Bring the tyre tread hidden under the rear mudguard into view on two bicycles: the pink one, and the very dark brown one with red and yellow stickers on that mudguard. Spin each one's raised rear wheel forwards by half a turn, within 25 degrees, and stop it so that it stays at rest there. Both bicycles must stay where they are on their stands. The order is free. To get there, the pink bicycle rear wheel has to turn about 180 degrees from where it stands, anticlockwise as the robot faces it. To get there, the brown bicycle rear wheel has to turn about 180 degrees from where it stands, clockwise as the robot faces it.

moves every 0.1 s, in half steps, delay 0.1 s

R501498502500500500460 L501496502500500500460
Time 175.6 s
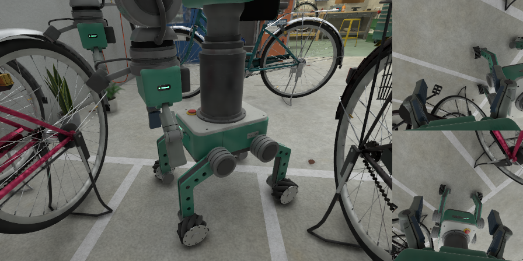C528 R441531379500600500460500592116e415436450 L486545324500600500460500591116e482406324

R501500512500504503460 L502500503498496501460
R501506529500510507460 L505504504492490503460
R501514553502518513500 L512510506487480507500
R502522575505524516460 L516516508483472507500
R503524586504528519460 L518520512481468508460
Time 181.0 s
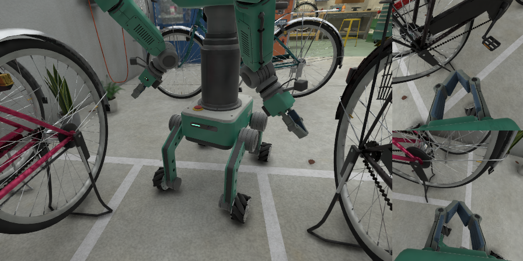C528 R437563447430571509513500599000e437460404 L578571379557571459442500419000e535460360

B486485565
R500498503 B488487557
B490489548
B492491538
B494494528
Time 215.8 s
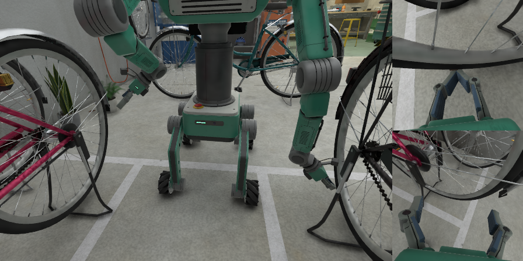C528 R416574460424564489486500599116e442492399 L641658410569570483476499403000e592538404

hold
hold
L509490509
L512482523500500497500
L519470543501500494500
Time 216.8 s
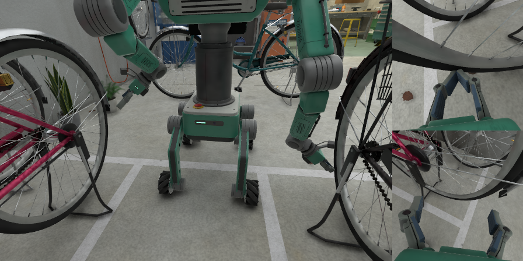C528 R416574460424564489486500599116e442492399 L645645427575564482476500403000e590536401

L526412567495498484500
L526408560494500482500
L524406554494500482500
L522400548495500484500
L521396539495500484500
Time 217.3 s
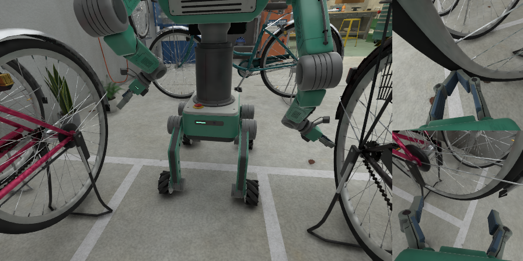C528 R416574460424564489486501599116e442492399 L649623443583553480476500403000e588534399

L518394532495500484500
L516398523494500485500
L515402517494500485500
L513414511495500486500
L511432505496500488500
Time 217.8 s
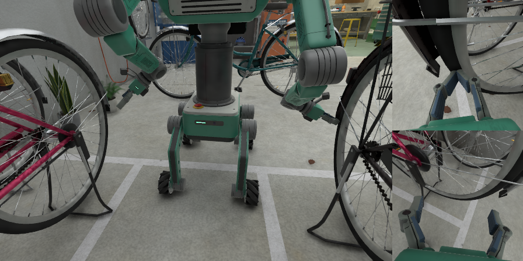C528 R416574460424564489486501599116e442492399 L651599450588542479476500403000e586529394

L508454501
L509476499
hold
L509496499499500498500
hold
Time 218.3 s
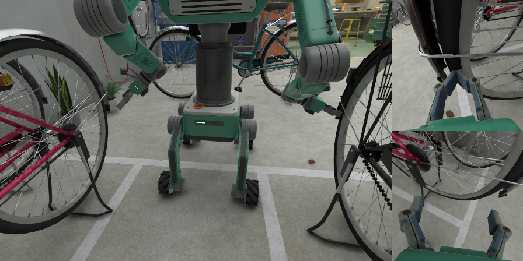C528 R416574460424564489486501599116e442492399 L651591450590538479477500403000e586527392

L500496500
L486496505
L464498509500500500540
L441496513500500500540
L422488505500504503540
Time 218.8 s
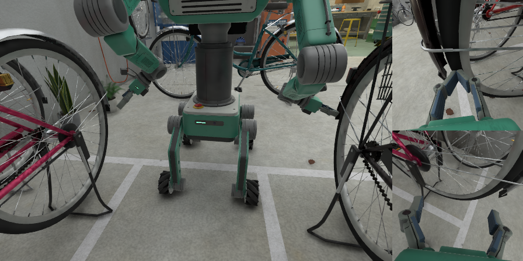C528 R416574460424564489486500599116e442492399 L645591452590538479477500403000e582527392

L409478490501510509540
L405466468506516515540
L411456448508520521540
L418452434508522524540
L422450430509524526540
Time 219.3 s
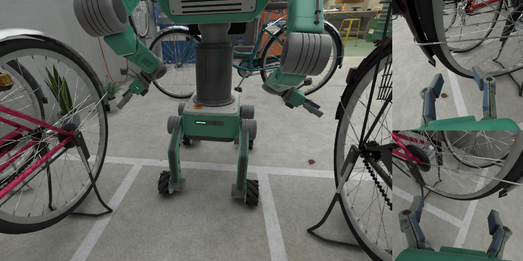C528 R416574460424564489486500599116e442492399 L624584444582550470465501406074e570520388

L431454439509522523529
L446464453506518518500
L466478470503510510500
L485488486501504504500
hold
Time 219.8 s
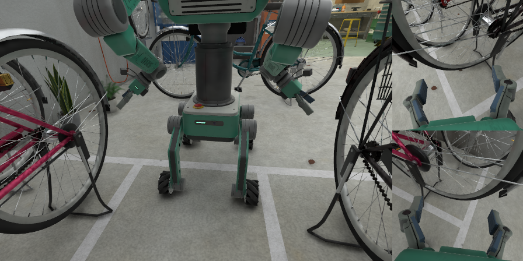C528 R416574460424564489486501599116e442492399 L610575431568563463452500412116e560501380

hold
hold
hold
hold
hold
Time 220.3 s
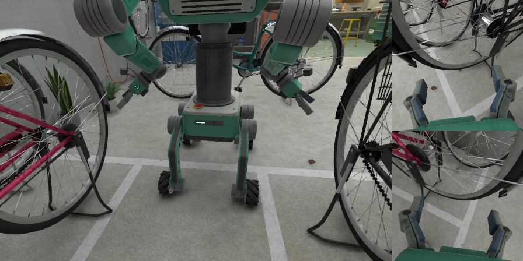C528 R416574460424564489486501599116e442492399 L610575431568564463452500412116e560500379

hold
hold
hold
hold
hold
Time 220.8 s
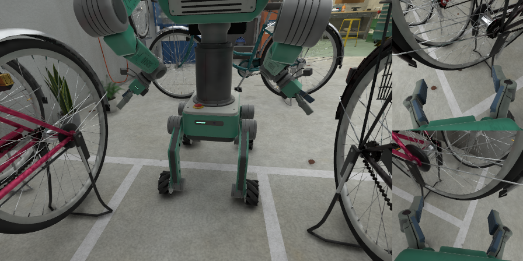C528 R416574460424564489486501599116e442492399 L610575431568563463452499412116e560500379

done
